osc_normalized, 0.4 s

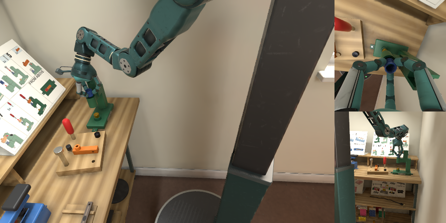R 593 -84 1010, 18 -9 -98, 8 -99 11, 24, tips 0 -20 151, 17 10 152, -18 11 151. Base. Camera -69 479 1543, 33 -69 -65, -91 -41 -4

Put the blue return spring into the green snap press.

[0.005, 0.003, -0.047, 0.000, 0.000, 0.000, 0.88, 0.000, 0.000, 0.000, 0.000, 0.000, 0.000, 0.001, -0.010, 0.000, 0.000, 0.000, 0.000]
